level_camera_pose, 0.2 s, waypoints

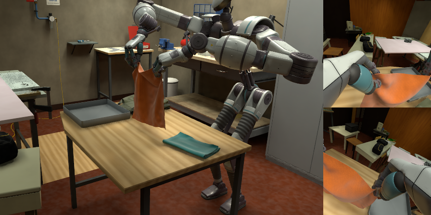R -137 307 1710, 8 99 -11, -81 0 -59, 0, tips 19 51 153, 31 61 155, 5 63 156. L -5 308 1511, -37 76 53, 82 0 57, 0, tips 23 -54 151, 32 -71 155, 7 -64 152. Base. Camera 1372, 1 31 95, 100 -3 0
R466577678508599489419500441000t500500500i500500500m500500500 L499577628463576553582500557000t500500500i500500500m500500500 B500500500

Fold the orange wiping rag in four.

R471577682508599489419500441000t506532486i497478490m502487493 L504577631464577553582500557000t502477489i497521490m500505498
